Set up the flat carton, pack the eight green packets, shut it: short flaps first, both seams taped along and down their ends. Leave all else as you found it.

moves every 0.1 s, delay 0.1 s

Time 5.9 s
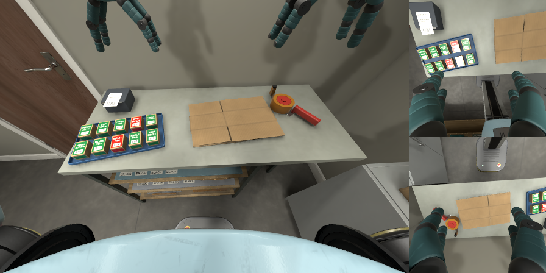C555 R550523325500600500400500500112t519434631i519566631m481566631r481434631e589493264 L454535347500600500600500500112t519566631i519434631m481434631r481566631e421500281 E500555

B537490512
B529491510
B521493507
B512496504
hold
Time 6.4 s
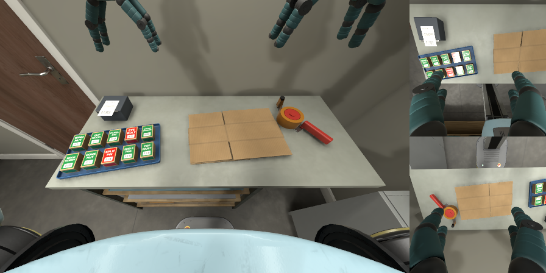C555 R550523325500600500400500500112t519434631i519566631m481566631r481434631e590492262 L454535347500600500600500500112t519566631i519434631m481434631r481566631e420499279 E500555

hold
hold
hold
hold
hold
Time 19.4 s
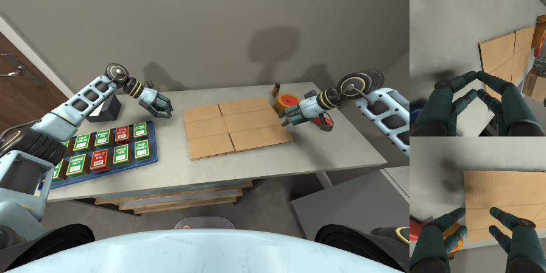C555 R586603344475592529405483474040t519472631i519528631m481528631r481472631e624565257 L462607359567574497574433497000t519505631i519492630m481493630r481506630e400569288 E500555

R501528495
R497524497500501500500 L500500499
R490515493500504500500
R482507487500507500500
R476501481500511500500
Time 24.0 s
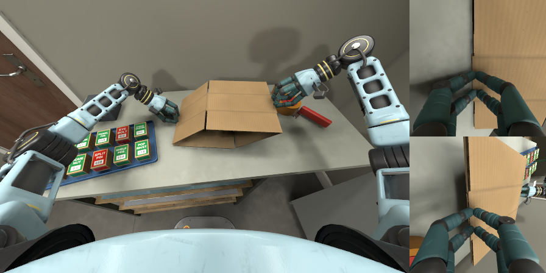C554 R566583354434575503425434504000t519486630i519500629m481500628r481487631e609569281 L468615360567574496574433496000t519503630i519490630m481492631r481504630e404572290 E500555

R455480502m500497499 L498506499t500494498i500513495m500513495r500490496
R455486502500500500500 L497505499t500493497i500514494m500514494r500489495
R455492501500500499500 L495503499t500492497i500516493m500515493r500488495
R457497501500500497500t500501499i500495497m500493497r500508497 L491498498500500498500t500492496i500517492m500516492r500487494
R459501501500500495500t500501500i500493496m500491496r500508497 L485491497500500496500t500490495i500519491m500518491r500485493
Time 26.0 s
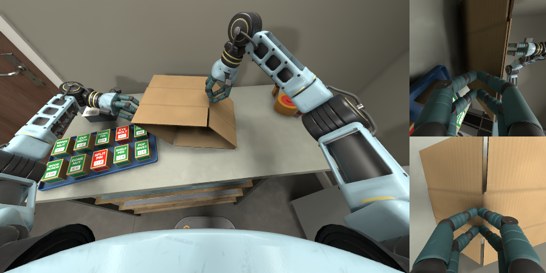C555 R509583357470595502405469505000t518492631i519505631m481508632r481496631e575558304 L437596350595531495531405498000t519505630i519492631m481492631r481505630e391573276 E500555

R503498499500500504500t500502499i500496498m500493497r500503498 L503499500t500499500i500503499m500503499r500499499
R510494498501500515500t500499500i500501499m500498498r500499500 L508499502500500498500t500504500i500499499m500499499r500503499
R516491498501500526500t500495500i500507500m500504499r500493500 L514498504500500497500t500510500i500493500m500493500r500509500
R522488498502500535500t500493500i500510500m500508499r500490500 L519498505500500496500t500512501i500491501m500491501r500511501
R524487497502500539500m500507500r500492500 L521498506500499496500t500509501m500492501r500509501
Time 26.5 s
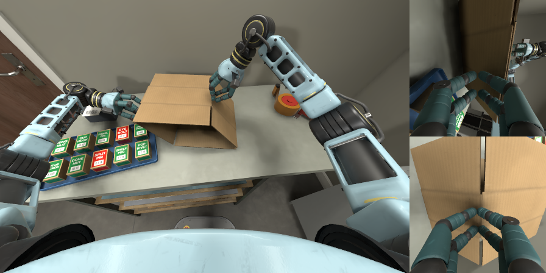C555 R512581357448585503415448504005t518488631i519510631m481510631r481490631e584565300 L440595351596528494528404498009t519513631i519487630m481488631r481512630e393574277 E500555

R527488497502500541500 L520498506500499496500t500504501i500496501r500505501
R529490497502500542500 L519498506i500499500m500499500r500501500
R531492498502500543500 L519498507500500498500t500499500
R532494498503500543500 L518497507
R533496498502500542500e501540470 L518496506
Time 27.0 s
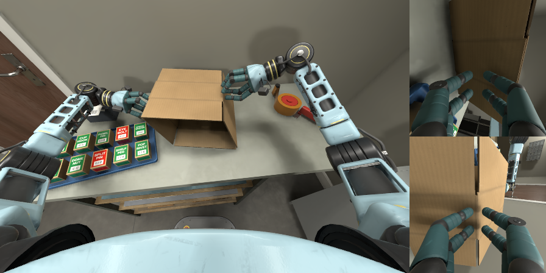C555 R521576356411546504454411502014t518485631i519515631m481515631r481485631e595578289 L447595354597524495524403498017t519517631i519484631m481484631r481516631e395576280 E500555

R533501498502501539500 L519498507t500499500i500501500m500501500r500499500
R533513498502501531500 L522502509
R531524498503500521500 L523506510
R527531498507499512500 L522506509
R522531498513498504500 L519505506
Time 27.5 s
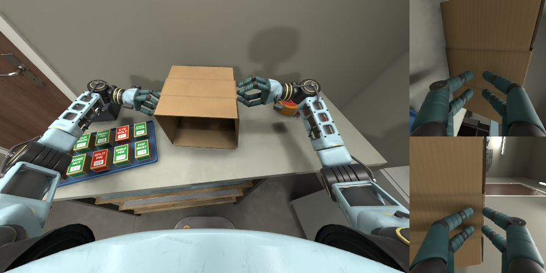C555 R535579356400502505498400499014t518485631i519515631m481515631r481485631e595591278 L456595358597524494524403498015t519515631i519485631m481485631r481515631e400577284 E500555

R516528497520498496500 L515504502500500499500
R512525497526497490500 L511503499
R510524498529497486500 L509502498500500498500
R509523498529497485500 L509501499500499498500
R508522498528498486500 L509500499
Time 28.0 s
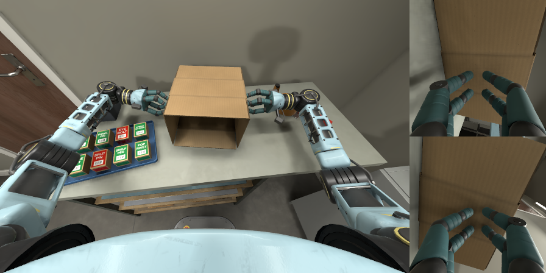C555 R541591355400509503491406467014t518485631i519515631m481515631r481485631e595593277 L461597359597522494522403498015t519515631i519485631m481485631r481515631e403578286 E500555

R507518498524498488500 L507500498500500499500
R505511499516499492500 L504500498500500499500
hold
hold
hold
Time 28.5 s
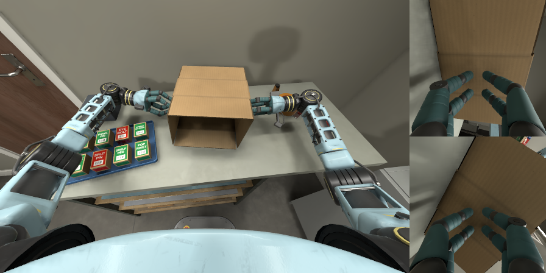C555 R544597355402521505480420443014t518485631i519515631m481515631r481485631e597592276 L464597359598521495521402499015t519515631i519485631m481485631r481515631e404579286 E500555

hold
hold
Rm500501500
R500500498
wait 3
R498499499 L507499499
R496498499500501500500 L514498500500501500500
R495493499 L515494500
R495487499498501501500 L510487499499500500500
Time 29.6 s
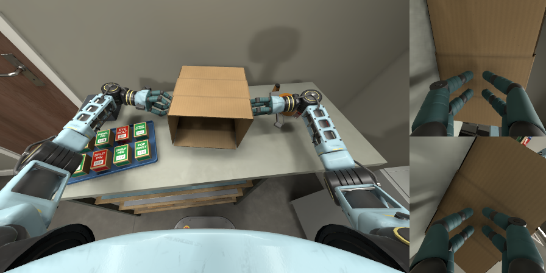C555 R543597355402521506480420444014t518485631i519515631m481515631r481485631e597592275 L466597359598521495521402499015t519515631i519485631m481485631r481515631e405579286 E500555

R494479497491501503500m500501501e497499504 L505479494491498498500
R492473495483501505500m500504502 L501472488482495496500
R491469492475501507500m500506503 L499468484474493494500t500504501r500501501
R491468491470501509500m500508503 L498468481470493493500r500502501
R491469490468500509500i500501501m500510504 L498469480467493493500t500505502
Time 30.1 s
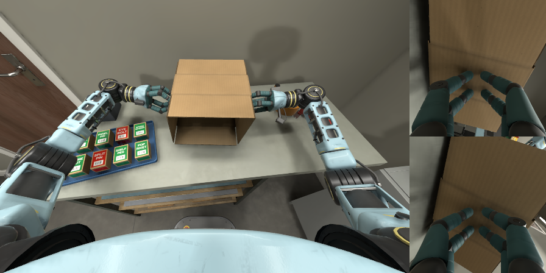C555 R541588354401516504484409462013t518485631i519514630m481510629r481485631e597591276 L467588357599516497516403520011t519512630i519485631m481485631r481513630e399578282 E500555

R491472490467500509500m500510504 L498472480466493493500t500505502r500504502
R490476490466499507500m500511504 L498476481465494494500t500505502
R490480490465499505500i500503502m500511504 L498480480465494494500t500505501r500504502
R490485489465498503500 L499485481465494496500t500504501
R491490489465498501500m500511503 L499490481465494497500r500504502
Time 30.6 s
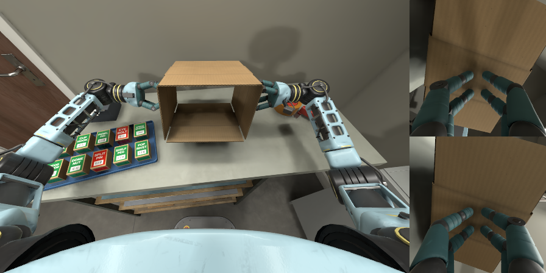C555 R539578351400507499493400504012t518485631i519514630m481512630r481485631e599590276 L465578350600507501505421561014t519515631i519485631m481486631r481514631e391576275 E500555

R491496488465498499500i500503502m500511503 L499495481465495498500
R490501488465498498500e502499499 L499500481464495498500m500498501r500504501
R490504487465498498500 L499504482464495498500t500498499r500505501
R490506487465498498500 L499506483465494498500t500497499
R491506487466498497500 L500507483466494498500m500497502
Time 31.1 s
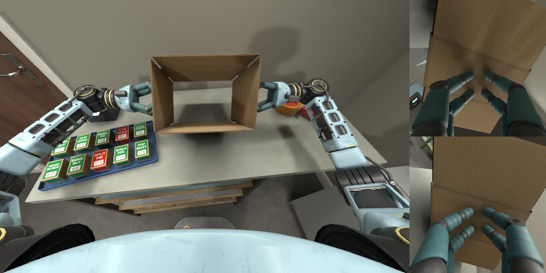C555 R537577346400505494492418557014t518485631i519515631m481517632r481485631e602589274 L462576343600505507495466594016t519518632i519485631m481487630r481515631e383571265 E500555

R491506487468497497500 L500506485468495498500m500496502r500504502
R492504490478498497500m500502501 L502504489477497498500
R493503494488498498500i500503501m500498500
Rm500495499 Lm500496502
R495502498m500493499
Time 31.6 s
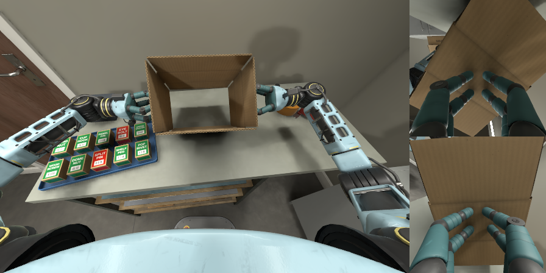C555 R535578343401505491489442580014t518485631i519515632m481525633r481485631e604588274 L461578339599504511489499599014t519516631i519485631m481486631r481515631e380569261 E500555

Rm500492498
Ri500503501m500492499 L505499498
Rm500492499 Lm500495502
Ri500504501m500493499
B500498501
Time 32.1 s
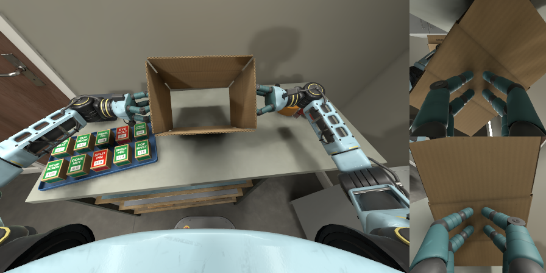C555 R535578343401505490489442581012t518485631i519514631m481517631r481485631e603588274 L461579338599504511489500599014t519516631i519485631m481486631r481516631e380569260 E500555

Rm500495499 Lm500494502 B499497503
Ri500506502 Lr500502501 B499496504
Ri500507502 B499495505
Ri500507503 Lm500494503 B499493506
Rm500499500 Lr500501501 B499492507
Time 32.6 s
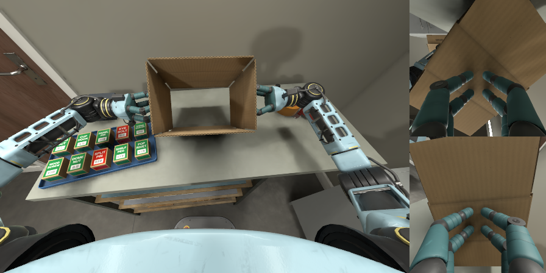C555 R535578343401505490489442581012t518485631i519513630m481513631r481485631e603588274 L461579338599504511489500599014t519516631i519485631m481486631r481516632e380569261 E500555

R497500498i500508503 Lr500501500 B499492508
Rm500502500 Lm500493503 B499491509
Rm500503500 Lr500500499 B498490509
Ri500508504m500503501 Lm500492503r500499500 B498490509
Lr500498499 B498490509
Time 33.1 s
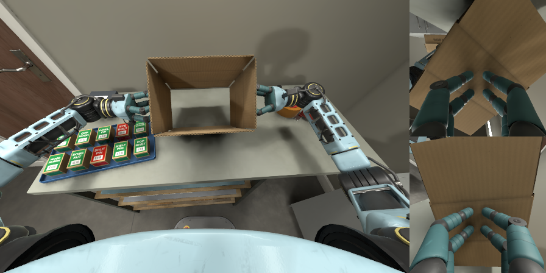C555 R535578343401505489489442581014t518485631i519515630m481514630r481485631e604588274 L461579338599504510490500599014t519516631i519485631m481486631r481517632e381569260 E500555

B499490509
Lm500492503 B499490509
B499490509
B498491509
Ri500505503 B498492508
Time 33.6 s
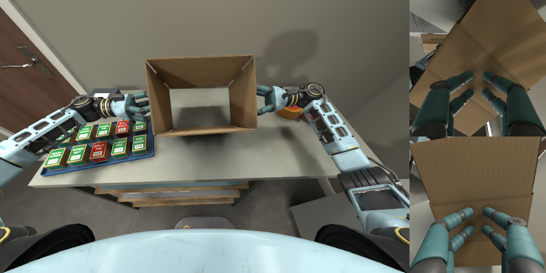C555 R535578343401505489489442581015t518485631i519516631m481515631r481485631e603588274 L461579338599504510490500599014t519516631i519485631m481485631r481515631e380569260 E500555

B499493507
B499494506
B499495505
Ri500505502 B499496504
B500497502
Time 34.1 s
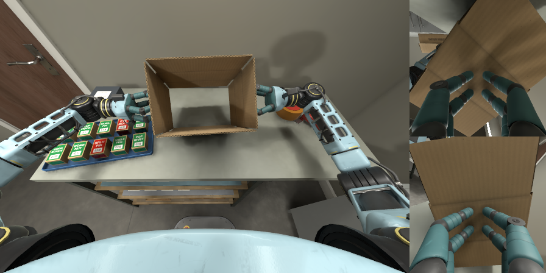C555 R535578343401504490489442581014t518485631i519516632m481515631r481485631e603588274 L461579338599504510490500599014t519516631i519485631m481485631r481515631e380569260 E500555

Lr500500501
B500499501
B500499502
B499497503
Ri500505502 B499496504
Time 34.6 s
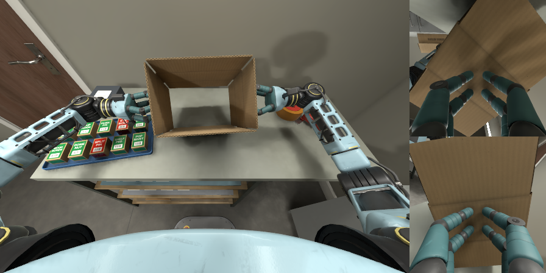C555 R536578343401504489489442581014t518485631i519515631m481515631r481485631e604588274 L461579338599504510490500599014t519516631i519485631m481484631r481514631e381569260 E500555

Lm500494502 B499494505
Lr500502501 B499493506
Ri500506502 Lm500495502 B499492507
B499492508
Lr500502500 B499491508
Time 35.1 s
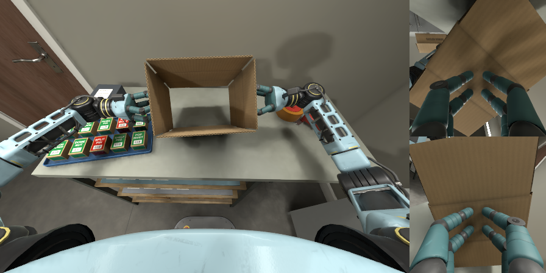C555 R535578343401504489489442581014t518485631i519515631m481515631r481485631e603588274 L461579338599504510490500599014t519516631i519485631m481484631r481514631e380569261 E500555

Ri500506502 B498491509
Lr500502500 B498490509
Lm500495502r500502500 B498490510
B499490510
B499490509
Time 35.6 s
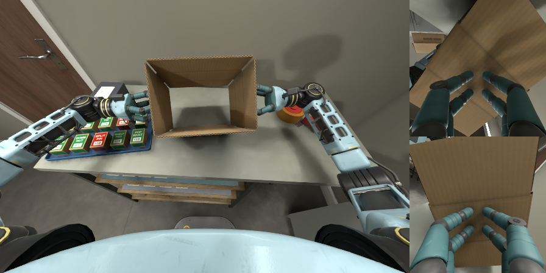C555 R535578343401504489489442581014t518485631i519515631m481515631r481485631e604588274 L461579338599504510490500599014t519516631i519485631m481485631r481515631e381569260 E500555

Ri500505502 B498490508
B498491508
B499492508
B499493507
B499495505
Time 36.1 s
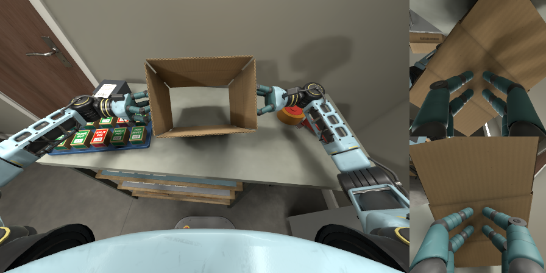C555 R535578343401505489489442581014t518485631i519515631m481515631r481485631e603588274 L461579338599504510490500599014t519516631i519485631m481485631r481516631e380569260 E500555

B499496504
Lr500500501 B500497503
Rm500500499 B500498502
hold
Ri500504503 B500499501
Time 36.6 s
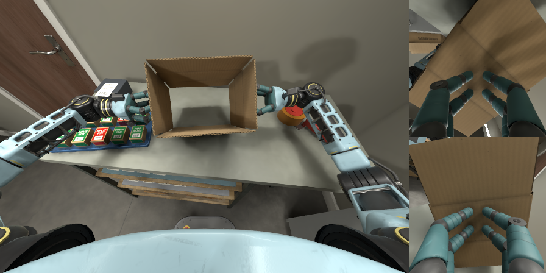C555 R535578343401505489489442581014t518485631i519515631m481515631r481485631e603588274 L461579338599504510490500599014t519516631i519485631m481485631r481516631e380569261 E500555

B499498502
Ri500505503 B499496503
B499495505
B499494506
Ri500507503 Lm500496502 B499493507
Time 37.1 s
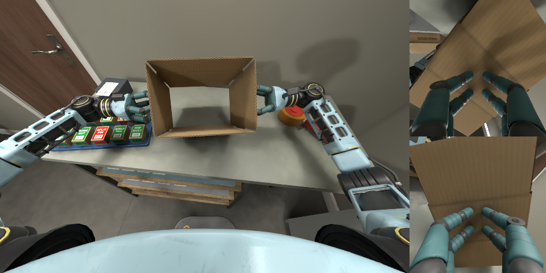C555 R535578343401505489489442581013t518485631i519514631m481515630r481485631e604588274 L461579338599504511489500599014t519516631i519485631m481485631r481515631e381569260 E500555

L505499499 B499491507
B499491508
Ri500508503 Lr500500499 B498491509
Lr500499499 B498490509
B498489509
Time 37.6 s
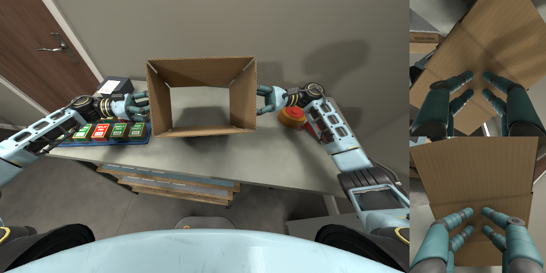C555 R535578343401504489489442581013t518485631i519514631m481515630r481485631e603588274 L461579338599504510490500599014t519516631i519485631m481485631r481516632e380569260 E500555

Rm500500501 B499490510
Lm500494503 B499490510
B499491509
Ri500507503 B498491508
B498492508
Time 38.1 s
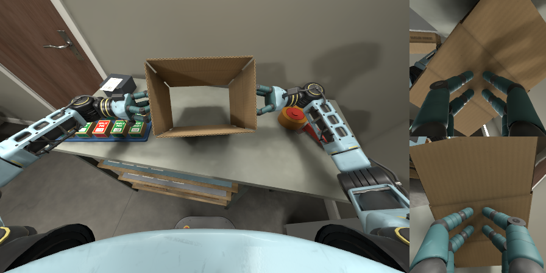C555 R535578343401505489489442581014t518485631i519515631m481515631r481485631e604588274 L461579338599504510490500599014t519516631i519485631m481486631r481515631e381569260 E500555

Lm500493503 B499493507
B499494506
Lm500493503 B499495505
Lr500500501 B499496503
Ri500507502 Lm500492503 B500497502
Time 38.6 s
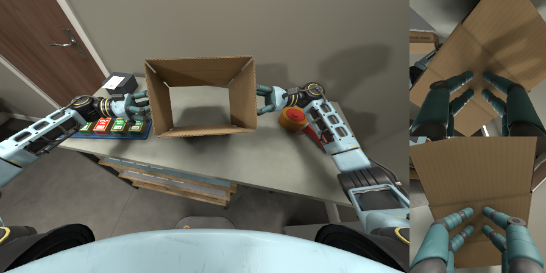C555 R535578343401504489489442581014t518485631i519515631m481515631r481485631e603588274 L461579338599504510490500599014t519516631i519485631m481486631r481515631e380569260 E500555

hold
hold
hold
Ri500506502 Lm500493502r500502500
Lr500502501
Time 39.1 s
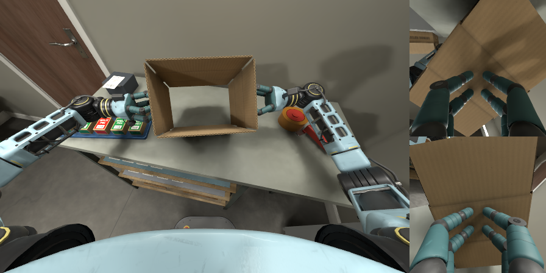C555 R535578343401504489489442581015t518485631i519516631m481515631r481485631e603588274 L461579338599504511489500599014t519516631i519485631m481485631r481514631e380569260 E500555

Lr500503501
hold
Ri500505503
Lr500504501
hold
Lm500494502
Lr500505501
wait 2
R495509499 L504507499
R494517500 L503515500
R494521500 L503519500r500505502
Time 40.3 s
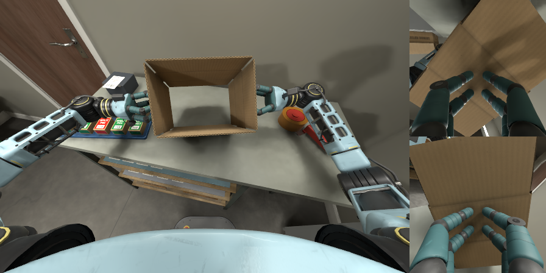C555 R535579343401504489489442581015t518485631i519516632m481515631r481485631e603588274 L461580338599504511489500599014t519516631i519485631m481485631r481515631e381569261 E500555

R494520500 L503519500r500504502
R494514500i500504501 L504514500
Ri500503501
Ri500502501 Lm500497502
Ri500501501
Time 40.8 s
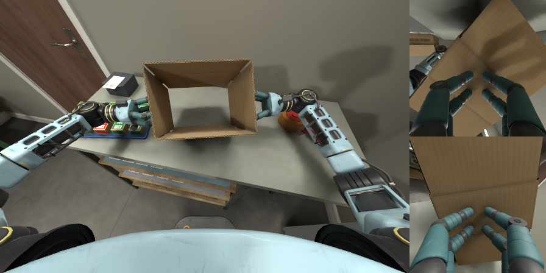C555 R535585343401504489489442581017t518485631i519518632m481515631r481485631e602590274 L460585339599504511489500599014t519516631i519485631m481482632r481516631e381571261 E500555

Ri500501501 Lm500499501
Ri500500501 Lm500499501
R496501499t500500501 L505499500m500500501
R496497499i500499501e498496502 L505496500e501495502
R496491499m500500499e498490502 L505490500m500501500r500502501e501489501
R495484498i500499501e498483501 L505483499e501483501
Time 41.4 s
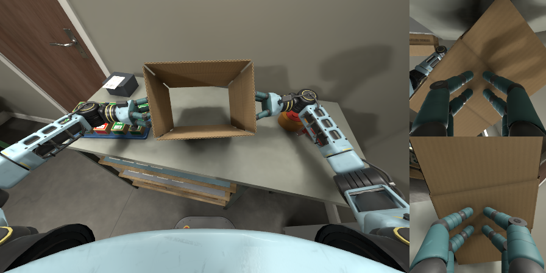C555 R535585343401505489489442581016t518484631i519516631m481514631r481485631e602590273 L460585339599504511489500599014t519516631i519485631m481484632r481518632e381572261 E500555

R495478497e498477501 L505476497r500499501e501477501
R496472497m500501500e499473502 L505471497r500498500e500473501
R496466498m500502501e499471503 L505466498500500501500r500497500e500471501
R496466499i500506503e499471503 L505467499r500496499e500472502
R496469499i500507503m500503501e499472502 L504469499e501473502
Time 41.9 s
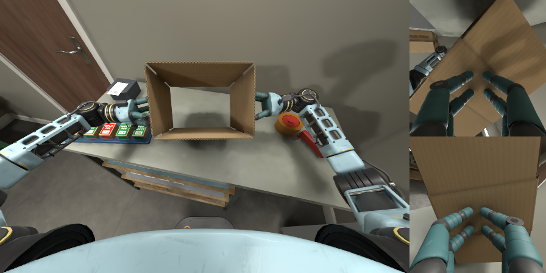C555 R535584343401505489488442581010t518484632i519511630m481514630r481485631e602591273 L461584339599505511489500599014t519516631i519485631m481485631r481519633e381572261 E500555

R496472498i500508503e499473502 L504471498r500495499e501474502
R496472498t501501499i500509503m500503501e499473502 L504472498m500498502r500495499e501474502
R496474498i500510503e498474502 L504473498r500495499e501475502
R496473498m500503501e498474502 L504473498e501474502
R496473498i500510503m500503502e498473502 L505472498r500496498e501474502
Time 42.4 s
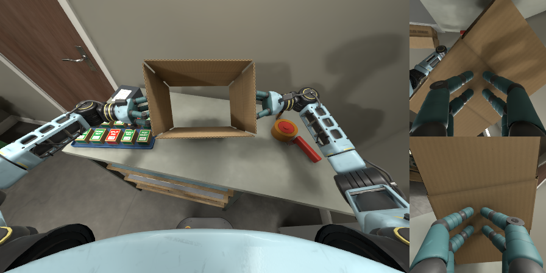C555 R535584343401505489488443581011t519486631i519513630m481515631r481485631e602589273 L460584338599505511489500599014t519516631i519485631m481485631r481515632e381570260 E500555

R496471498i500510503e498472502 L505471499m500498501e501473502
R496471498i500510503e498472502 L505471499e501473502
R496473498500499500500t499499501e498473502 L504473499e501474502
R496473498i500509503r500499501e498474502 L504473498e501475502
R496473498t499498501m500501501e498474502 L504473498m500495502r500501501e501475502
